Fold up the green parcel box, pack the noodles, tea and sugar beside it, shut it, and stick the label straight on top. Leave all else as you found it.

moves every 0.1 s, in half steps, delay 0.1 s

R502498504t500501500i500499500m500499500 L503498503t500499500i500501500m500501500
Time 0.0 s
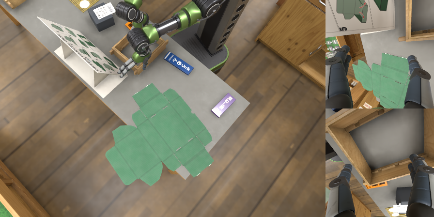C574 R486768433500600500415500448126t500425646i512574647m488574647e518687493 L477756371459588475575548546126t500575645i512426647m488426647e560693423

R500496500497498500500t500509500i500491500m500491500 L503496500499500502500t500491500i500509500m500509500
R497492495496494502500t500512500i500488500m500488500 L505492497499502504500t500488500i500512500m500512500
R493486484490486502500t500511500i500489500m500489500 L510488488498504509500t500489500i500511500m500511500
R486478473482478503500t500510499i500490499m500490499 L517482480498506514500t500489500i500511500m500511500
R480472462472466505500t500511500i500489500m500489500 L523476470497510519500t500489500i500511500m500511500
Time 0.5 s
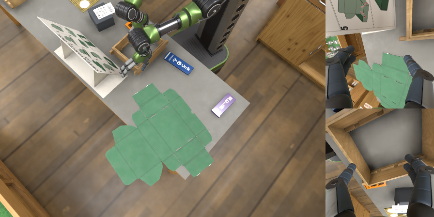C574 R486768432500600498416499445109t500436646i512562647m488562647e518687492 L477755371458587475574549545109t500564646i512438647m488438647e562694423

R475464455462456510500t500511500i500489500m500489500 L528470461496512526500t500489500i500511500m500511500
R473462458454448514500t500512500i500488500m500488500 L532466456495514527500t500489500i500511500m500511500
R473462461449442517500t500511500i500489500m500489500 L535464453494514529500t500489500i500511500m500511500
R473464469446438520500t500511500i500489500m500489500 L535462453492514530500t500497500i500503500m500503500
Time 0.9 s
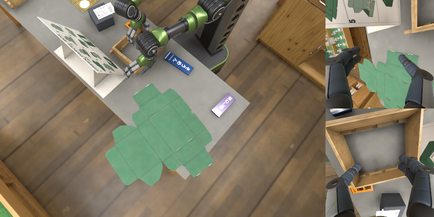C574 R482762424498597477432482429079t500451646i512547647m488547647e520690495 L481751364445580477570560539080t500549646i512452647m488452647e570699422

R475466476446436523500t500505500i500496500m500496500 L534462450492514530500t500484498i500512499m500512499
R479468482447436526500t500516498i500487499m500487499 L534462450492514530500t500498500i500502500m500502500
R483468483448436530500t500504500i500497500m500497500 L534464450492514530500t500484498i500513499m500513499
R486470486449436532500t500516497i500487498m500487498 L534464450490514531500t500503500i500499500m500499500
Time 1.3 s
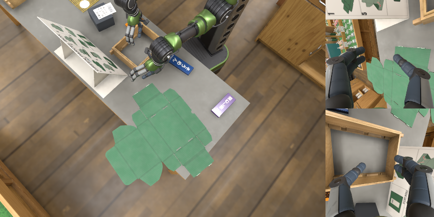C574 R478758419499589453458458420061t500461646i512539647m488539647e522696501 L485746357433571479563570533061t500539645i512460647m488460647e576702421

R488472487450436537500t500495500i500503500m500503500 L534464450490514531500t500504500
R490474487452436541500 L534462450490514531500
R492474485455438543500t500491501 L534462450488514529500
R493474484457438547500 L533464452488514529500
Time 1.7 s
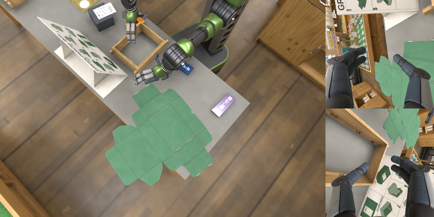C574 R476753416504573432494432427053t500465645i512535646m488535646e526702510 L490740349421558481553581525064t500541645i512460647m488460647e582704420

R493472484460438550500 L533464452487512531500
R496472483463438553500 L533464449487512531500
R497470482466440555500 L533464449485512530500
R500466482469440558500 L533464449485512530500
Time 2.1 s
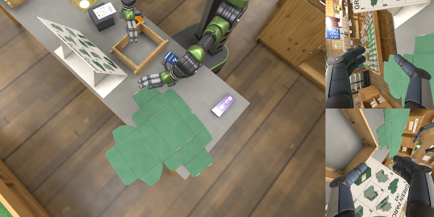C574 R475748412514558419539422451059t500461645i512538646m488538646e529707516 L495734340410541484539591515065t500542645i512460646m488460646e588705417

R500462482472440558500 L532464451484512528500
R499456483475440560500 L529468457486510525500
R496448483478442560500 L525472464487508521500
R495446485483446557500 L518480476491506516500
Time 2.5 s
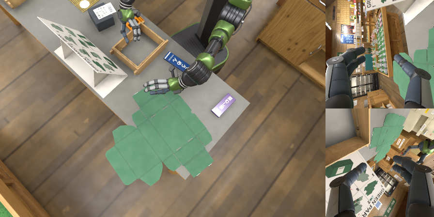C574 R475743409524551418573435481060t500461645i512538646m488538646e530708518 L500728333404527488526596506065t500542645i512460646m488460646e591704413

R495446488487454549500 L512486486
R495456493492466538500
R497470497
R499484502498490512500
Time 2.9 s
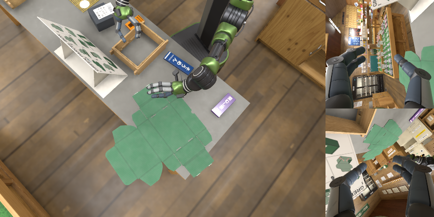C574 R474736407530552420588453502060t500461645i512538646m488538646e529707517 L502726330403521489521598503065t500542645i512460646m488460646e592704412

hold
R502496501499498502500
hold
hold
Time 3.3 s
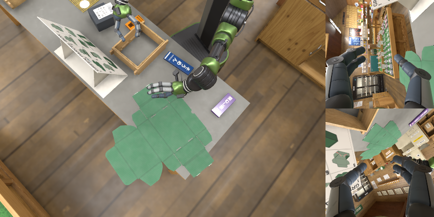C574 R474734406531553421590458507060t500461645i512538646m488538646e529707517 L502726330403521489521598502065t500542645i512460646m488460646e592704412

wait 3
R500498506
R502496507 L500496506
hold
L502496507
L500496506
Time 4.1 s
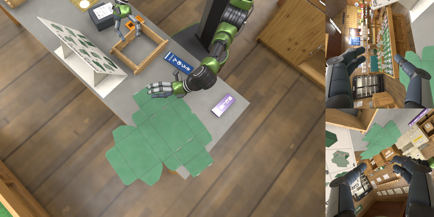C574 R474734407531553421590458507060t500461645i512538646m488538646e529707517 L502726330403521489521598503065t500542645i512460646m488460646e592704413

hold
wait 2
B499503500
B498509500
B496516500
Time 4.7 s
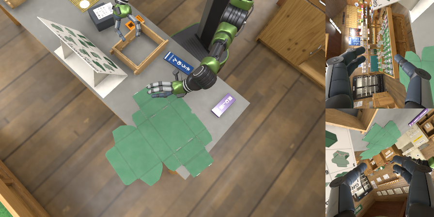C574 R474734407531553421590458507060t500461645i512538646m488538646e529707517 L502726330403521489521598502065t500542645i512460646m488460646e592704413

B495523500
B493529500
B491535500
B490540500
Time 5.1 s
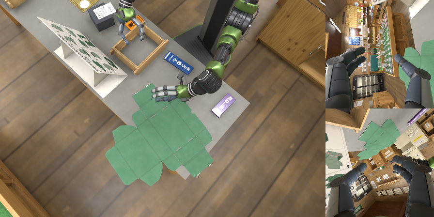C574 R480734401531553421590458507060t500461645i512538646m488538646e535707511 L508726324403521489521598502065t500542645i512460646m488460646e599704406

B489545500
B488550499
B487555499
B486558500
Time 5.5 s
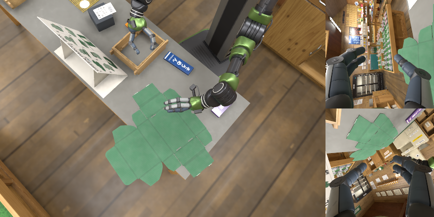C574 R494734387531553421590458507060t500461645i512538646m488538646e549707498 L521726311403521489521598502065t500542645i512460646m488460646e612704393

B485561500
B484564500
B484566500
B484567500
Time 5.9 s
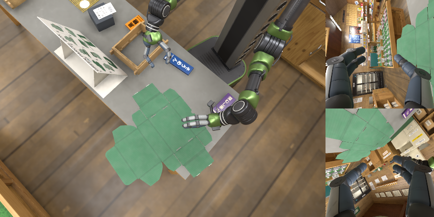C574 R515734366531553421590458507060t500461645i512538646m488538646e573707474 L542726290403521489521598502065t500542645i512460646m488460646e636704369

B484567500
B484567500
B484566500
B484564499
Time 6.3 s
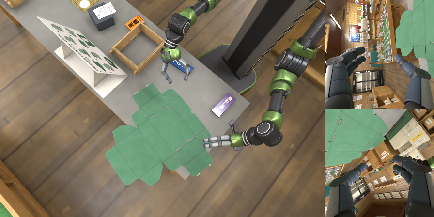C574 R535734345531553421590458507060t500461645i512538646m488538646e593707454 L563726269403521489521598503065t500542645i512460646m488460646e656704349

B485562499
B486559500
B486556500
B487552500
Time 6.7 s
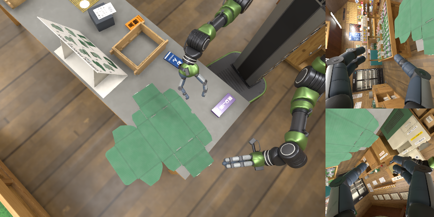C574 R552733329531553421590458507060t500461645i512538646m488538646e607707440 L579726253403521489521598502065t500542645i512460646m488460646e670704335

B488547500
B490542500
B491537500
B493531500
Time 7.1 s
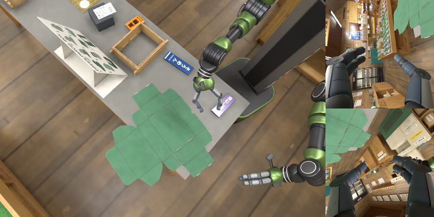C574 R568734313531553421590458507060t500461645i512538646m488538646e624707422 L595726237403521489521598503065t500542645i512460646m488460646e687704318

B494525500
B496518500
B497512500
hold
